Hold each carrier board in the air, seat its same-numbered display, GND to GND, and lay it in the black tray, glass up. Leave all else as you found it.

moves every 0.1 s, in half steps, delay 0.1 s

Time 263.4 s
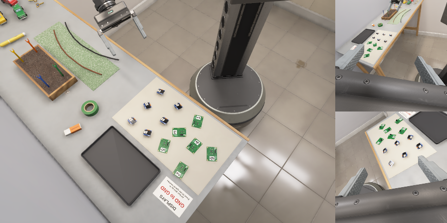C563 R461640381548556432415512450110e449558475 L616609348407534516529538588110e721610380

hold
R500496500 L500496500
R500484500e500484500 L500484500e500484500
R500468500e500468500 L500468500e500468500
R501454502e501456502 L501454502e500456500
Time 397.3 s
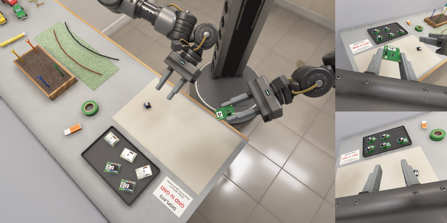C563 R488654341436551443433499574042e454609404 L533638315410540480483510598034e645608367

R451580531501538497500
R442584527499534498500
R445574516499524498500
R456554503500512500500
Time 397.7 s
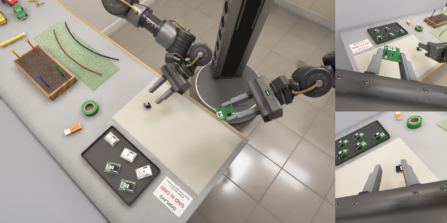C563 R476672348423552464457500590042e458617408 L533638315410540480483510598034e645608367

R473530496
R488512500500502500500
hold
R502498499
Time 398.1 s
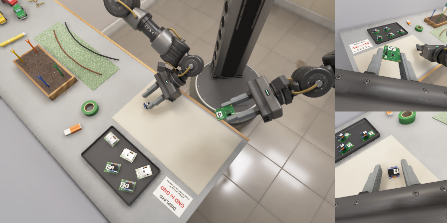C563 R471678348422552467461500592042e458618409 L533638315410540480483510598034e645608367

hold
R499500498
R496506497
R494514497
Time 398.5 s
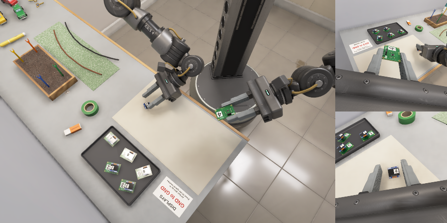C563 R472678348422552467461500592042e458618409 L533638315410540480483510598034e645608367

R491524496
R491528496
R494522497
R497514499
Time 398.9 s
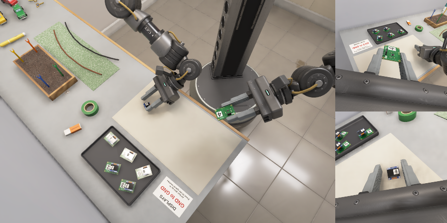C563 R470682347422552467461500592042e459619409 L533638315410540480483510598034e645608367

hold
R501502502
R501500502502500499460
R500500500502500499460
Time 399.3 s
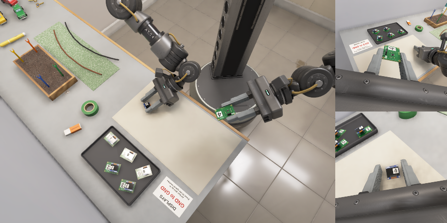C563 R469684347422552467461500592042e459620409 L533638315410540480483510598034e645608367

R500500500500500500460
R500500500498500501462
hold
hold
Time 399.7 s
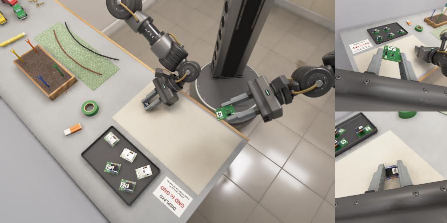C563 R469684347422553467461500592026e459620409 L533638315410540480483510598034e645608367

hold
R502488499500498500500 L497506504
R506470499499496498500e488482500 L494514510497502499500
R519448492498488496500e480468497 L489532522495504498500
R534432488497476495500 L485550535493504499500
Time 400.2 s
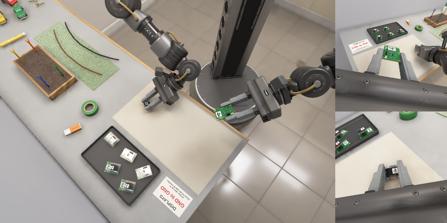C563 R470682347422553465460501591026e458618409 L533640316410540480483510598034e645609367

R546428484496466493500 L480562543493504499500
R550434484494462494500 L479566545493504499500
R551442481493462492500 L482556537493504499500
R553450480495462491500 L487540526495504498500
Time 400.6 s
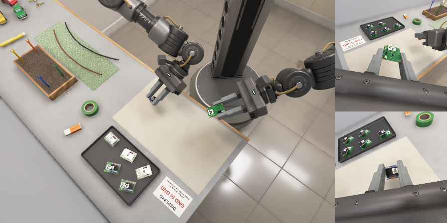C563 R480667343436555446439506579026e451607408 L529653325410540481486516598034e643618373

R555456479497462490500 L492520514
R553460480497462490500 L498508505
R555462479499462489500 L501502502
R554464482500462491500
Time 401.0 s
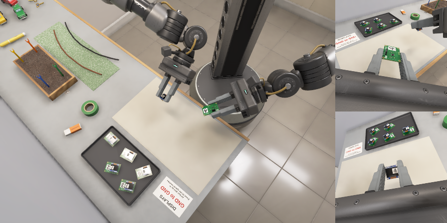C563 R489659340454556432422511562026e449601409 L527657327410540482488518598034e642619374

R555466479500462491500e487464500
R555468479499462489500e488464500
R553472480499462489500
R554474482501460490500
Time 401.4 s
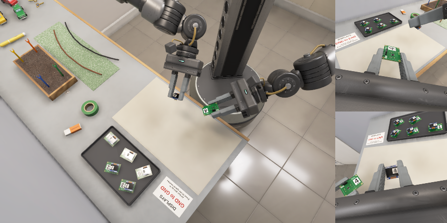C563 R501652336477558422410517539026e447595409 L527657327410540482488518598034e642619374

R556478481501460490500
R556478481501462490500
R557482478502462492500
R558488477504462491500
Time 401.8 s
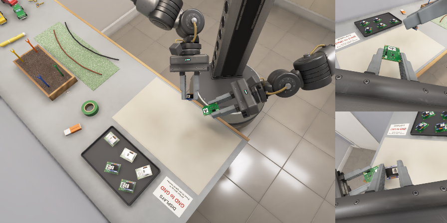C563 R512647332503560420404523514026e445591410 L527657327410540482488518598034e642619374

R557494480504464491500
R554502482502466492500
R544512485502474495500
R531520490503486496500
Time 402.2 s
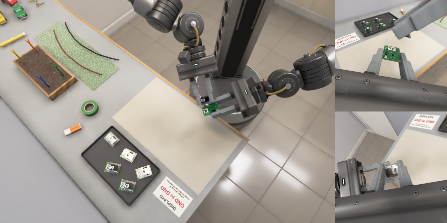C563 R525646327529561426405529487026e447591406 L527657327410540482488518598034e642619374

R517516493502494499500
R508508498
hold
hold
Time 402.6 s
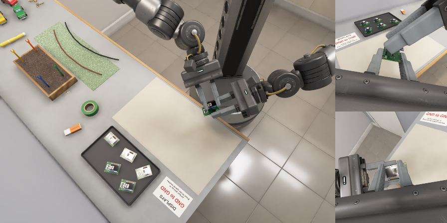C563 R528649326533561428406530483026e448592405 L527657327410540482488518598034e642619374

hold
R499502498498502501500
R501504497496504502500
R501506497
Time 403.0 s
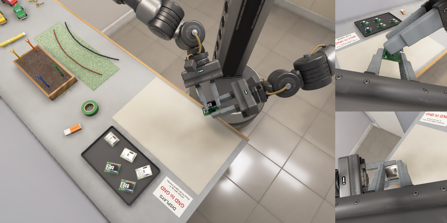C563 R528649326532561427406530484026e448593405 L527657327410540482488518598034e642619374

R502504499
R502504499
R503504501
R502504499
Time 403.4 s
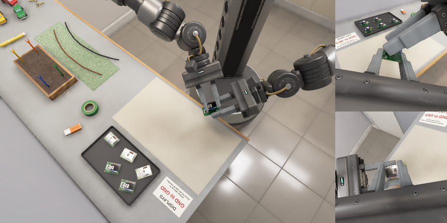C563 R528650325531560426406529485026e448594405 L527657327410540482488517598034e642619374

hold
hold
R502506499
R504510500
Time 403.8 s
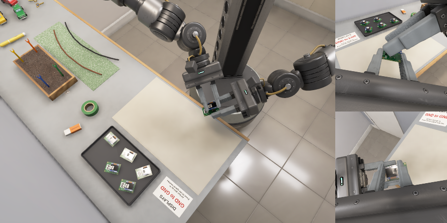C563 R528650325531560426406529484026e448594405 L527657327410540482488517598034e642619374

R506514499
R506516499500500500500
R508520498
R506520499
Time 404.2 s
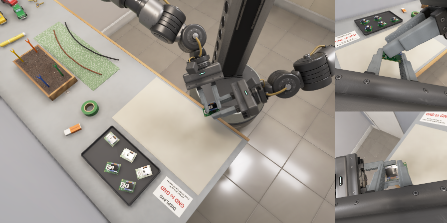C563 R529652325531559426406530484026e449595405 L528658327411541482488517598034e642619374

R506516499
R504510498
R500502500
R496494502
